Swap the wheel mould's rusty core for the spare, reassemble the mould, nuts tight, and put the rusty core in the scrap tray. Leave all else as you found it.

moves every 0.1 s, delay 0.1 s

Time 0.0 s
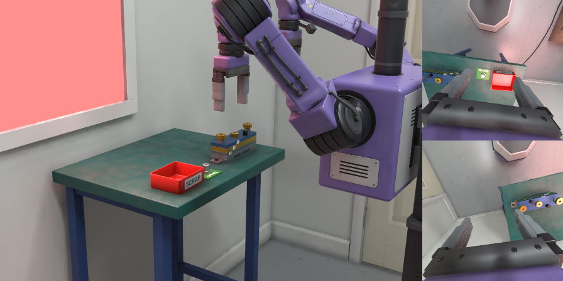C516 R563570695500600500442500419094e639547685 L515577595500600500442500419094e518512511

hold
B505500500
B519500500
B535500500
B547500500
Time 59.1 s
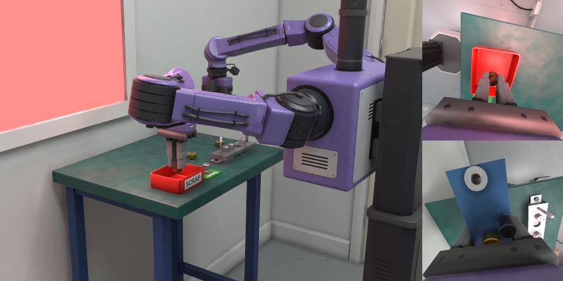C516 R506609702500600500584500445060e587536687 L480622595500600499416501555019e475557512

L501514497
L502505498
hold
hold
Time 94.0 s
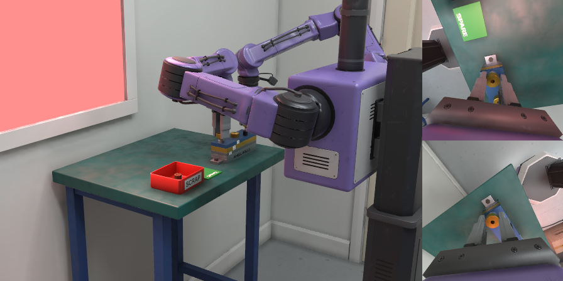C516 R531612679500600500536500407029e608526687 L509612646500600500464500593029e484555566

R500500500500581500500e488471474 L500501500500581500500e497532502
R500500500500581500500 L500501500500581500500
R500500500500581500500e484473469 L500501500500581500500e500532503
R500500500500581500500 L500501500500581500500
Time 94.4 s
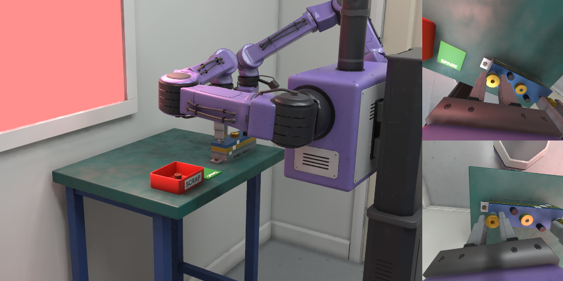C516 R531612679500600500450500414029e604516678 L509612646500600500550500587029e483565567

R500500500500577500500e482477466 L500501500500577500500e503531503
R500500500500556500500 L500501500500556500500
R500500500500532500500 L500501500500532500500
hold
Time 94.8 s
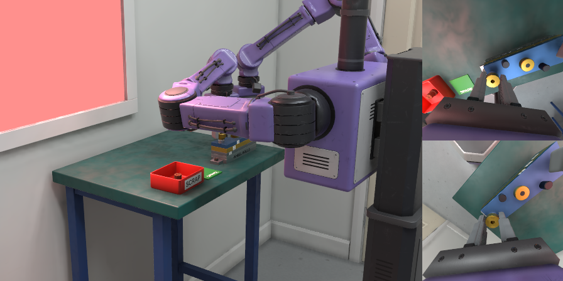C516 R531612679500600500406500466029e599510669 L509612646500600500594500535029e484573568

hold
hold
hold
R500500500500475500510 L500501500500475500510
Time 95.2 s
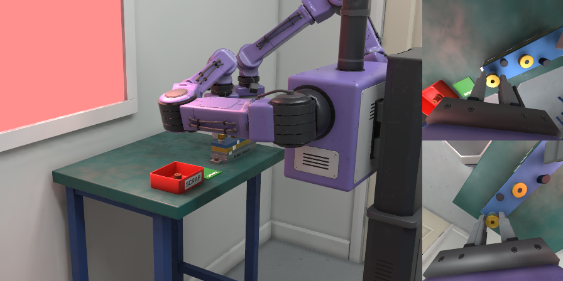C516 R531612679500600500405500469029e599510668 L509612646500600500595500532029e484573568

R500500500500450500509e513515524 L500500500500450500500e498483498
R500500500500428500500 L500500500500429500500
R500500500500421500500e518527536 L500499501500421500500e499473497
R500500500500420500500 L500499500500420500500
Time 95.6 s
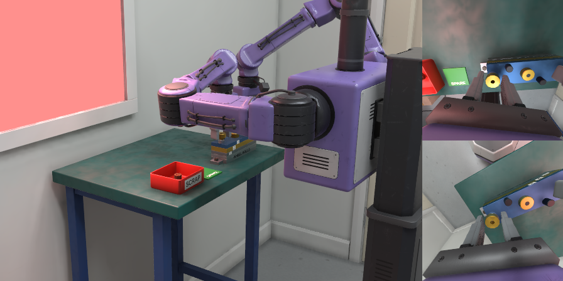C516 R531612679500600500433500426038e602513674 L509612646500600500567500574039e483569567

R500499500500419500500e515530532 L500500500500419500500e501472498
R500499501501419500500 L500500500500419500500
R500500500500419500500e512531526 L500500500500419500500e504472499
R500500500500420500500 L500499500500419500500
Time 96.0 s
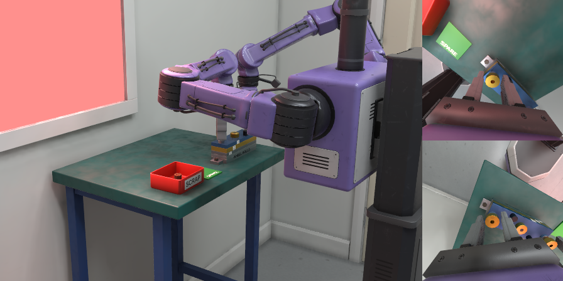C516 R531612679500600500527500404038e608525686 L509612646500600500473500596039e484557566

R500500500500420500500 L500499500500419500500e507472499
R500500500500420500500 L499499500500419500500
R500500500500419500500e507527516 L500500500500419500500e510472500
R500500500500419500500 L500499500500419500500
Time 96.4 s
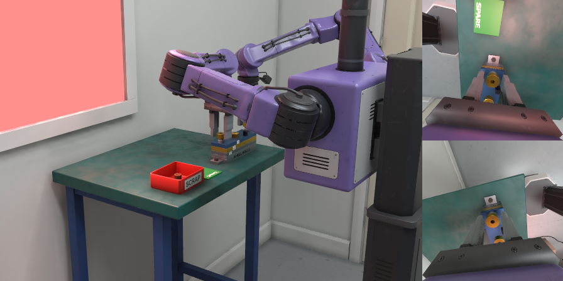C516 R531612679500600500592500461038e610534692 L509612646500600500408500539039e487547566

R500500500500419500500 L500499499500419500500e513471500
R500500500500419500500 L500499499500419500500
R500500500500419500500 L500500499500419500500e516473501
R500499500500419500500 L500500500500419500500
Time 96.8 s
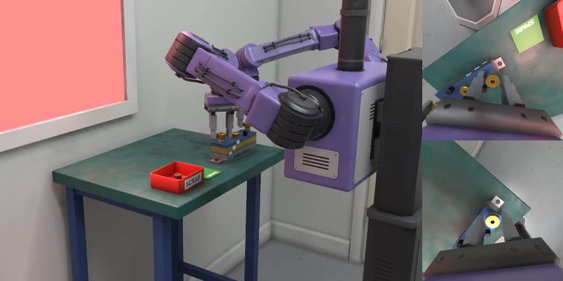C516 R531612679501600500588499548038e611541696 L509612646500600500412500452039e492537567

R500499500500419501500e503522508 L500499500501419500500e520474503
R500500500500419500500 L500499501501419500500
R501500500500424500500 L500499500501424500500e523475503
R500500500500444500500 L499499500500444500500
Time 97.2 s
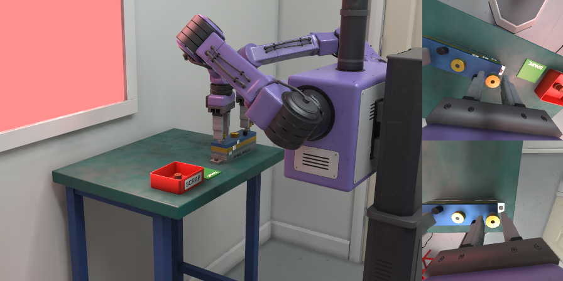C516 R531612679500600500518500598038e612547698 L509612646500600500482500402039e499529568

hold
hold
hold
hold
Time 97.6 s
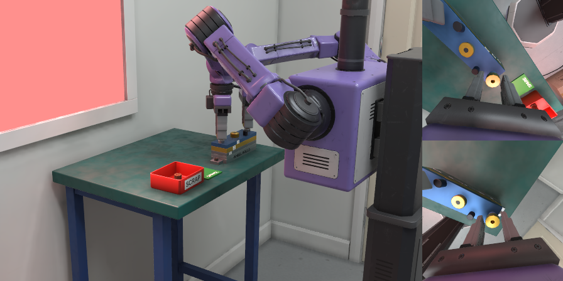C516 R531612679500600500491500600038e612549699 L509612646500600500509500400039e501526569

R501500500500500500500 L500500500500500500500
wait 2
R500500500500525500462e500497499 L500500499500525500461
R500500500500550500500 L501500499500550500500
R500500500500571500500 L501500499500571500500e475524495
R500500500500579500500 L500501500500579500500
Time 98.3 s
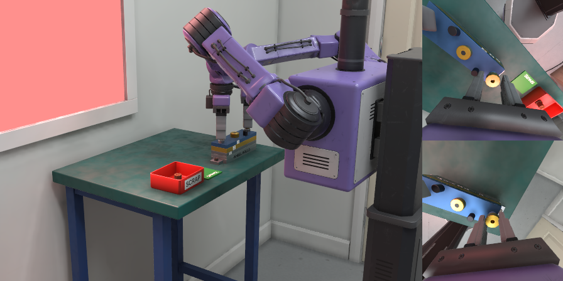C516 R531612679500600500520500598028e612547698 L509612646500600500479500402039e497530568

R500500500500580500500e498481493 L500501501500580500500e476530496
R500500500500581500500 L499501501500581500500
R500500500500581500500e498481492 L499500500500581500500e481531497
R500500500500581500500 L500500501500581500500
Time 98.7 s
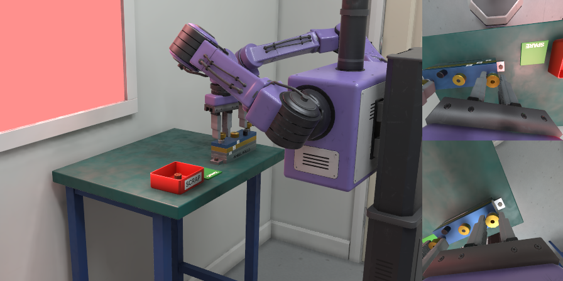C516 R531612679500600500589500546028e611540695 L509612646500600500411500454028e490539566

R500500500500581500500e496478489 L500500501500581500500e484532499
R500500500500581500500 L500500501500580500500
R500500500500581500500e495476486 L500500501500580500500e488533500
R500500500500581500500 L500500501500581500500
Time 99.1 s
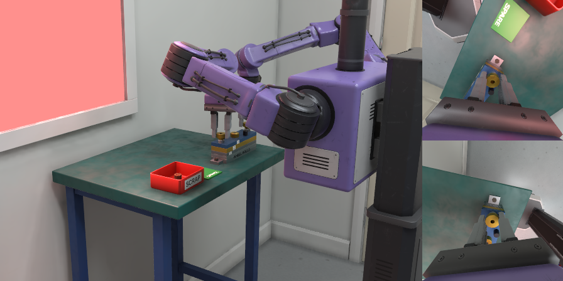C516 R531612679500600500592500460028e610532692 L509612646500600500409500540028e486548566

R500500500500581500500e493474482 L500500501500581500500e492532501
R501500500500581500500 L501500500500581500500
R501500500500581500500e490472478 L501500500500581500500e495532502
R501500500500581500500 L501500500500581500500
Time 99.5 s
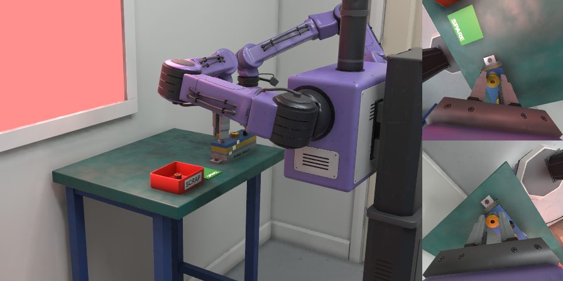C516 R530612679500600500526500403028e607524685 L509612646500600500474500597028e484558566

R501500500500581500500e486472472 L501500500500581500500e499532503
R501500500500581500500 L501500500500581500500
R501500500500581500500e483474467 L501500500500581500500e502531504
R501500499500577500500 L501500500500577500500
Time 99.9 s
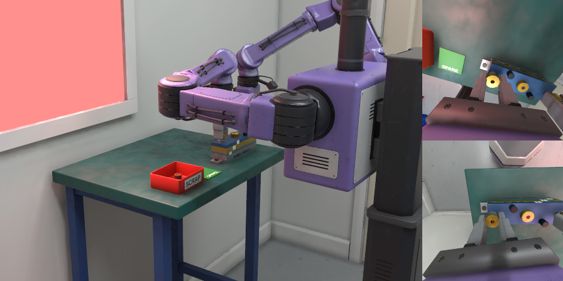C516 R530612679500600500440500420028e603515675 L509612646500600500559500580028e483568567

R501500499500556500500 L500500500500556500500
R501500499500532500500 L500500499500532500500
hold
hold
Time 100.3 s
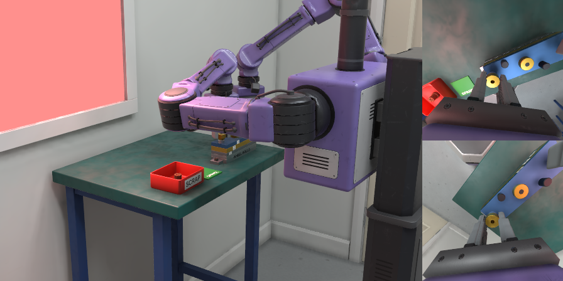C516 R531612679500600500405500468028e600510669 L509612646500600500594500533028e484572567

hold
hold
R500500499500474500510e507509514 L500500499500475500510e499494500
R500500499500449500500 L500500499500450500500
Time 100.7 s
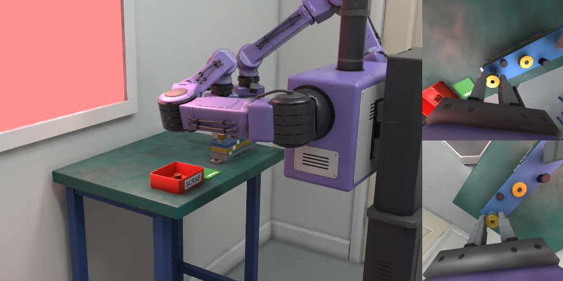C516 R531612679500600500406500466030e600510669 L509612646500600500594500535037e484572567

R500500499500427500500e518524535 L500500500500428500500e498476498
R500499500500420500500 L501500500500421500500
R500499501500419500500e517529534 L500500500500419500500e500472498
R500499501501419500500 L500500500500419500500
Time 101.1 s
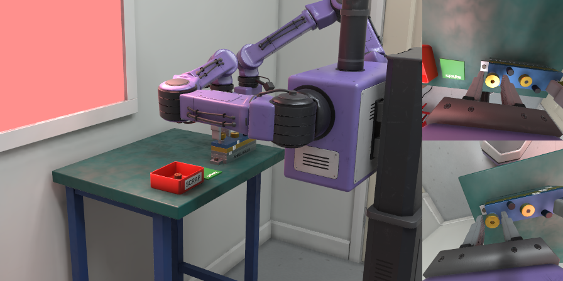C516 R531612679500600500461500408038e605518680 L509612646500600500539500592038e483564566

R500500500501420500500e513531528 L500499500500419500500e503472499
R500500500501419500500 L500499500500419499500
R500500500500419500500 L500499500500419500500e505472498
R500500500500419500500 L500499500500419499500
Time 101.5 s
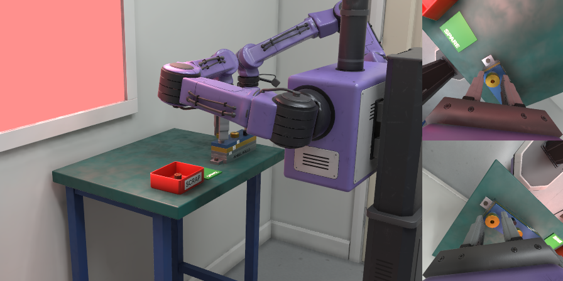C516 R531612679500600500548500412038e609528688 L509612646500600500452500588038e484554566

R500500500500420500500e507528518 L500500500500419500500e509472500
R500500500500420500500 L500500500500419500500
R500500500500419500500 L500500500500419500500e511472500
R500500500500419500500 L500499500500419500500
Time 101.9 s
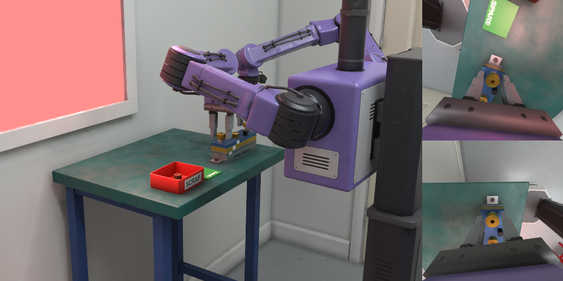C516 R531612679500600500598500482038e610536693 L509612646499600500402499518038e488545566

R500500500500419500500e504524511 L500499499500419499500e514472501
R500499500500419500500 L500499499500419500500
R500499500500419500500 L500499499500419500500e518473502
R500500500500419500500 L500499500500419500500
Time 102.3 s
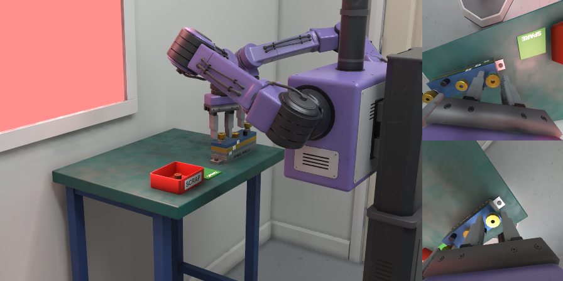C516 R531612679500600500575500566038e611543697 L509612646500600500425500434038e493535567

R500500500500419500500 L500499500501419500500e522474503
R500500500500424500500 L499500500501424500500
R500500500500444500500 L499500500500444500500
hold
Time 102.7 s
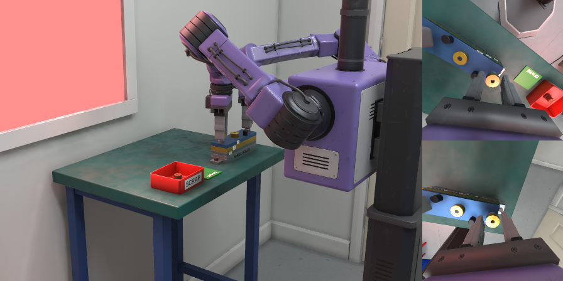C516 R531612679500600500501500600038e612548698 L509612646500600500499500400038e500527568

L500499500500488500500
R500500500
hold
hold
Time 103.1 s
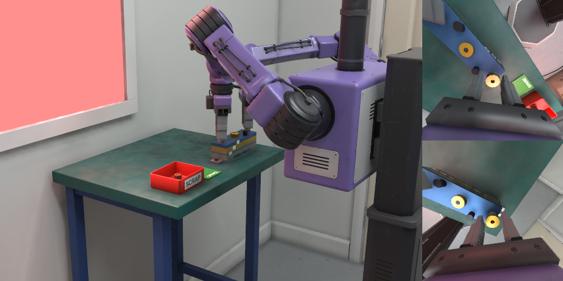C516 R531612679500600500491500600038e612549699 L509612646500600500510500400038e501526569

R501500500500525500462e501498500 L500500500500525500462e489510498
R500500500500550500500 L500500500500550500500
R500500499500571500500 L500501500500572500500e474526495
R499500499500578500500 L500501500500579500500
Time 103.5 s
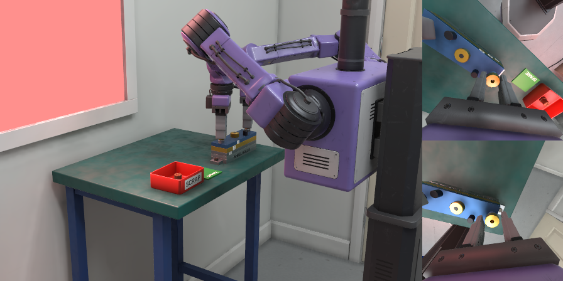C516 R531612679500600500531500595038e612547698 L509612646500600500470500405029e497530567

R500500499500580500500e499482494 L500501500500581500500e476531496
R500500500500581500500 L500501500500581500500
R500500500500581500500 L500501500499581500500e481532498
R500500500500581500500 L500501500499581500500
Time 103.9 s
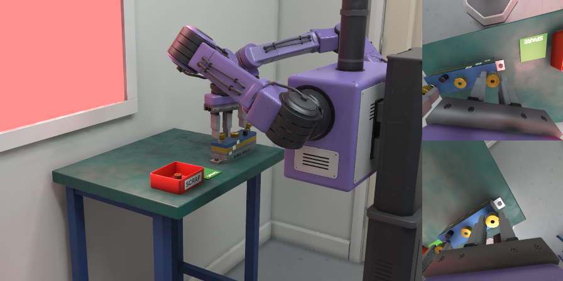C516 R531612679500600500593500536029e611541696 L509612646500600501407500464029e490539566

R500500500500581500500e497478490 L500500500499581500500e485533500
R500500500500581500500 L500500500500581500500
R500500500500581500500 L500500500500581500500e488533500
R500500500500581500500e494474484 L500500500500581500500
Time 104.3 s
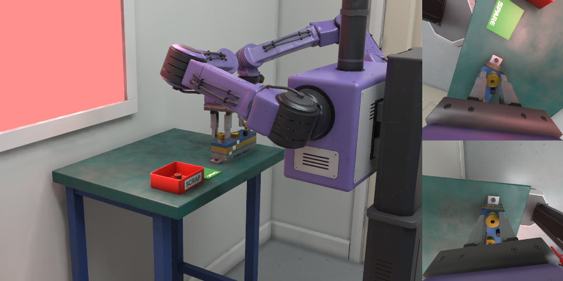C516 R531612679500600500586500450029e610533692 L509612646500600500414500551029e486549566

R500500500500581500500 L500500500500581500500
R500500500500581500500e492473480 L500500500500581500500e495530501
R500500500500581500500 L500500500500581500500
R500500500500581499500e488472476 L500500500500581500500e497531502
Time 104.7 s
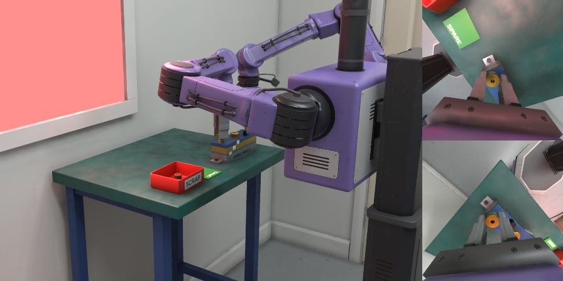C516 R531612679499600500515500401029e608524686 L509612646500600500486500599029e484558566

R500500500500581499500 L500500500500581500500
R500500500500581499500e485472470 L500500500500581500500e500532503
R500500500500581500500 L500500500500581500500
R500500500500577500500e483476467 L500500500500577500500e503530504
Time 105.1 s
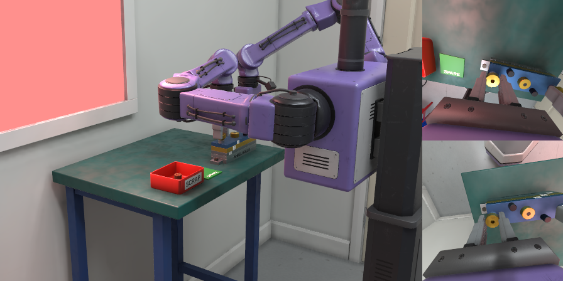C516 R531612679500600500432500427029e603515676 L509612646500600500568500573029e483568567

R500500500500556500500 L500500500500556500500
R500500500500532500500
L500500500500512500500
hold
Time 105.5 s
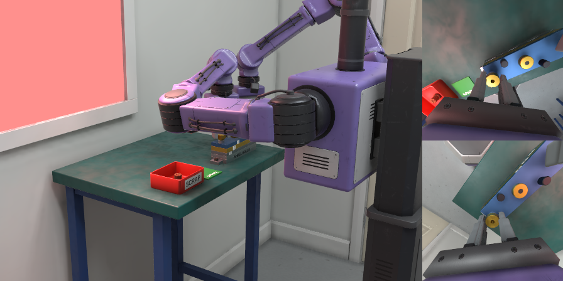C516 R531612679500600500405500467029e600511670 L509612646500600500594500533029e484573568

hold
hold
R500500500500475500510 L500500500500475500510
R500500499500450500509e512516523 L500500500500450500509e498482498
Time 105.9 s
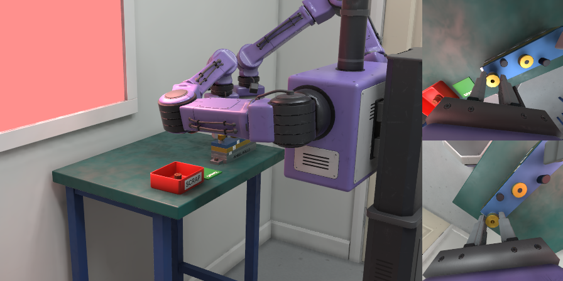C516 R531612679500600500406500465039e600511670 L509612646500600500594500535039e484573568

R500500500500428500500 L500500500500428500500
R501499500501421500500e518528535 L501500500500421500500e498473497
R501499501501420500500 L500500500500419500500
R500499500501420500500 L500500500500419500500e501472497
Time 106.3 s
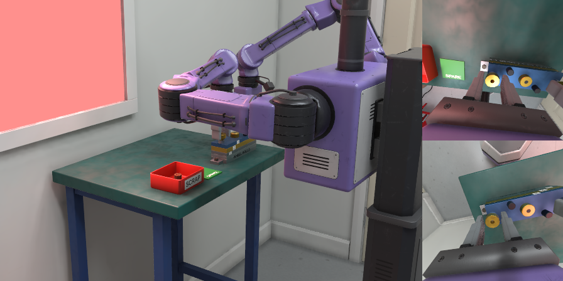C516 R531612679500600500461500408038e605519681 L509612646500600500539500592038e483564567

R500500500500419500500 L499499500500419500500
R500500500500419500500e510530524 L500499500500419499500e503473498
R500500500500419500500 L500499500500419500500
R500500500500419500500e508529520 L500499500500419499500e506473499
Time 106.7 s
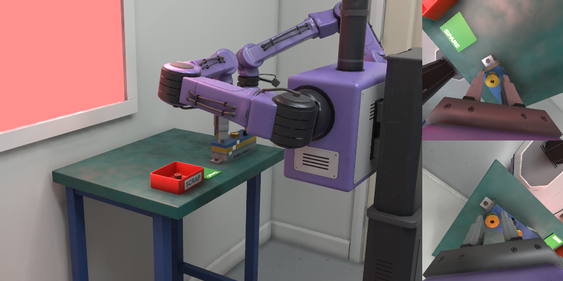C516 R531612679500600500548500412038e609528689 L509612646500600500452500588038e484555566

R500500500500419500500 L500499499500419500500
R500500500500420500500 L500500499500419500500e509472499
R500500500500420500500 L500500499500419500500
R500500500500420500500e504524512 L500500500500420500500e513472501
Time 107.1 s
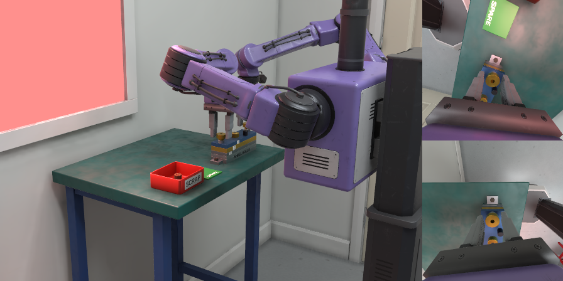C516 R531612679500600500598500482038e611536694 L509612646500600500402500518038e487545566

R500500500500419500500 L499499500500419500500
R500499500500419500500 L500499500500419500500e517472502
R500500500500419500500 L500499500500419500500
R500500500500419500500 L500499500501419500500e520474502
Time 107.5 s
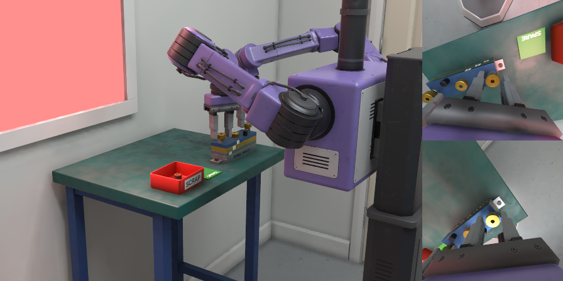C516 R531612679500600500575500566038e611543697 L509612646500600500425500434038e493535567

R500500500500419500500 L500499500501420500500
R500500500500423501500e502520506 L500500500500424500500e523476503
R500500500500444501500 L500500500500444500500
R500500500500468500500 L500500500500468500500
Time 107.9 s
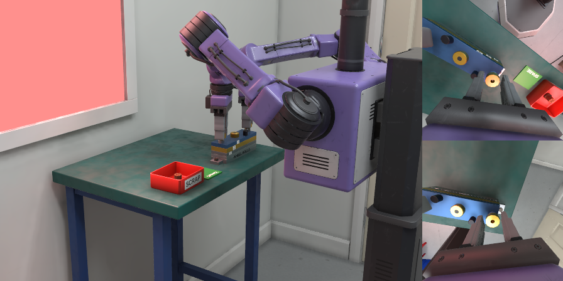C516 R531612679500600500501500600038e612549699 L509612646500600500499500400038e500527568

hold
hold
hold
L500499500
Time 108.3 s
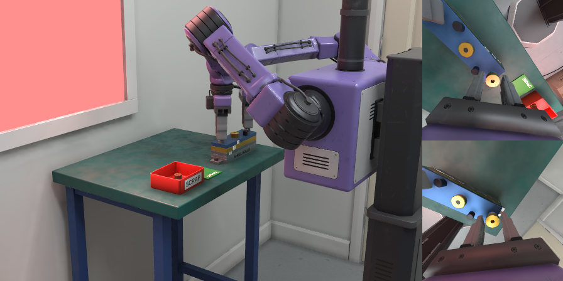C516 R530612679500600500490500600038e612550699 L509612646500600500509500400038e501526568

R501500500500514500462 L500499500500514500462
R501500500500538500500 L500499500500537500500e486513497
R500500500500561500500 L500500500500560500500
R500500500500575500500e500485495 L500500500500574500500e474527495
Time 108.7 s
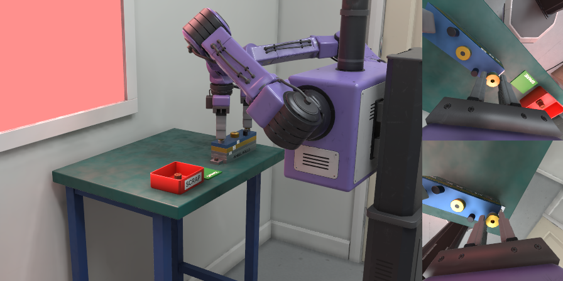C516 R531612679500600500521500598028e612548698 L509612646500600500480500402028e498529568

R500500500500579500500 L500500500500580500500
R500500500500580500500 L500500500500581500500e476531496
R500500500500581500500 L500500500500581500500
R500500500500581500500e498479492 L500500500499581500500e482532498
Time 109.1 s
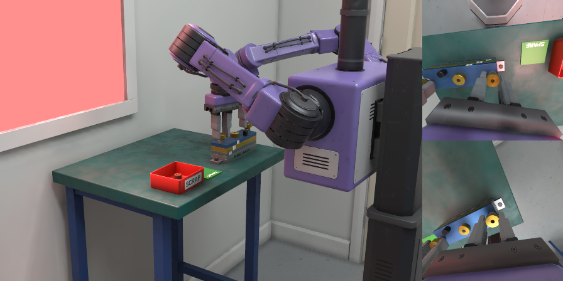C516 R531612679500600500589500546028e611542696 L509612646499600500411500454028e491538566

R500500500500581500500 L500500500499581500500
R500500500500581500500e497479489 L500500500499581500500e486532499
R500500500500581500500 L500500500500581500500
R500500500500581500500e495476486 L500500500500581500500e490532500
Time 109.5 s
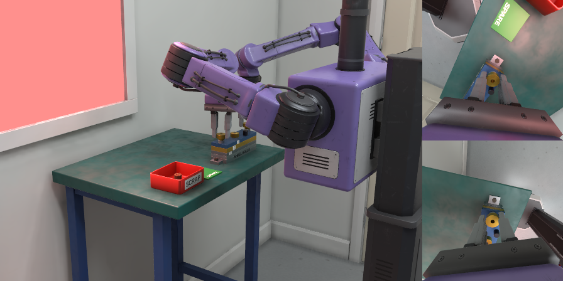C516 R531612679500600500591500460028e610535693 L509612646500600500409500541028e486548566

R500500500501581500500 L500500500500581500500
R500500500500581500500e492473482 L500500500500581500500e493532501
R500500500500581500500 L500500500500581500500
R500500500500581500500e490472477 L500500500500581500500e496532502
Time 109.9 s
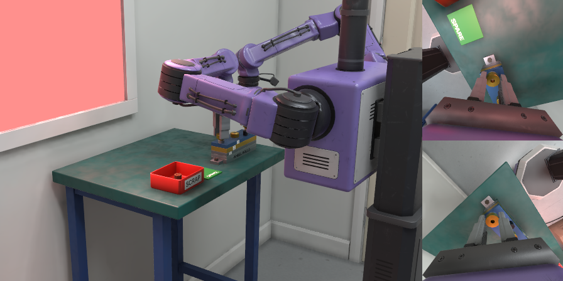C516 R531612679500600500526500403028e608526687 L509612646500600500475499597028e484558566

R500500500500581500500 L500500500499581500500
R500500500500581500500e486472472 L500500500499581500500e500531503
R500500500500581500500 L500500500500581500500
R500500500500581499500e482474467 L500500500500581500500e503531504
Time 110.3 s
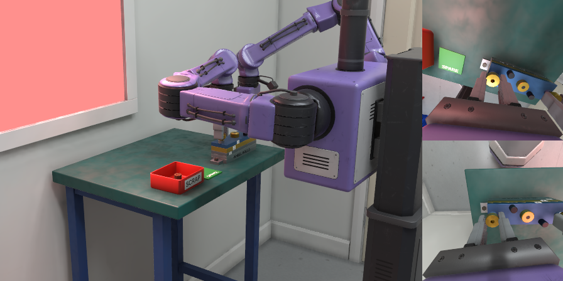C516 R531612679499600500440500420028e604516678 L509612646500600500560500580028e483567567

R500500500500568499500 L500500500500567500500
R500500500500544500500 L500500500500543500500
L500500500500520500500
hold
